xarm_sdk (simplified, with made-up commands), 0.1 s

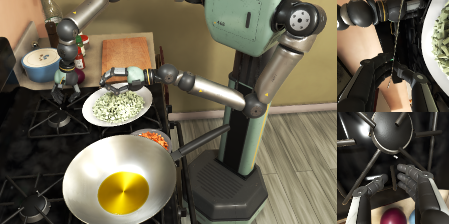R 664 -453 28, 22 -14 -97, 70 -67 25, 20, tips 0 -20 144, 23 18 147, 0 18 147, -23 18 146. L 598 -227 186, 78 -62 -6, 14 27 -95, 0, tips 0 8 144, 23 -6 146, 0 -6 146, -23 -7 146. Camera 1086 569 840, -54 -52 -66, -69 72 -1
right.set_servo_cartesian([663.5, -452.8, 28.1, 165.5, -2.9, 46.9])
right.set_gripper_position(136)
right.move_thumb(0.0, -19.9, 144.5)
right.move_index(23.0, 18.1, 146.8)
right.move_middle(0.0, 17.9, 147.1)
right.move_ring(-23.0, 18.1, 146.4)
left.set_servo_cartesian([598.4, -227.2, 185.7, -93.5, 17.1, -129.4])
left.set_gripper_position(0)
left.move_thumb(0.0, 8.0, 143.6)
left.move_index(23.0, -5.6, 145.7)
left.move_middle(0.0, -6.0, 146.0)
left.move_ring(-23.0, -7.1, 146.0)

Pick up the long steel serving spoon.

right.set_servo_cartesian([662.9, -452.5, 31.7, 165.5, -2.9, 46.9])
right.set_gripper_position(138)
right.move_thumb(0.0, -20.1, 144.4)
right.move_index(23.0, 17.9, 146.8)
right.move_middle(0.0, 18.8, 147.3)
right.move_ring(-23.0, 18.2, 146.3)
left.set_servo_cartesian([598.4, -227.3, 185.7, -93.5, 16.9, -129.4])
left.move_thumb(0.0, -17.1, 127.6)
left.move_index(23.0, 7.1, 139.6)
left.move_middle(0.0, 7.8, 139.2)
left.move_ring(-23.0, 11.5, 136.3)
